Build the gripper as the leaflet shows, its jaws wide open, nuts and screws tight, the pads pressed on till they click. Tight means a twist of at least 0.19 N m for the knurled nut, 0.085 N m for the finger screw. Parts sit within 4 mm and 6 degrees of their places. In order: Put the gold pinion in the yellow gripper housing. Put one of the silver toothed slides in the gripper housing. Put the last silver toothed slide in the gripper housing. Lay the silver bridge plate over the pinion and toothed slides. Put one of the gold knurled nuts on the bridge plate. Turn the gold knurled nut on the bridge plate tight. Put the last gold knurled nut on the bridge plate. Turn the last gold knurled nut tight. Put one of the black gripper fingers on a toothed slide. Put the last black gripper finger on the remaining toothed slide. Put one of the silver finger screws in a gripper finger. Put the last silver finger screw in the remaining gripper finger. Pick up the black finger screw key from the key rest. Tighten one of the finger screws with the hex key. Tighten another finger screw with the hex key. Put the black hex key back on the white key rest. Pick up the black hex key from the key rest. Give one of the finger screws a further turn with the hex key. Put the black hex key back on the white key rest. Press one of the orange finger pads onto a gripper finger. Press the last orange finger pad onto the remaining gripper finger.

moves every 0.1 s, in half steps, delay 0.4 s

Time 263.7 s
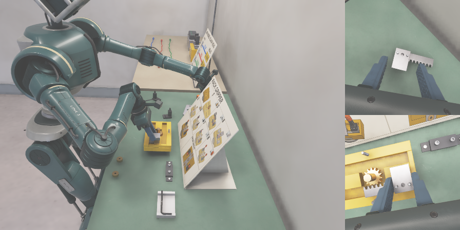C532 R487658456541591500501500400032e453613383 L562663552544583534561500421052e470610564

R500508500
hold
hold
R500502500500500500514 L504512504500502500500
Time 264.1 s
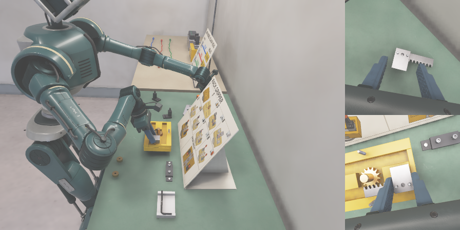C532 R487661456541591500501500400032e452614383 L562663552544583534561500421052e470610564

R500502500500500500511 L506524508500504500500
L510530512500506500500
R500498500 L516532512500506500500
R500480498 L516528512500504500500
R498462496500496500500 L514522508500502498460
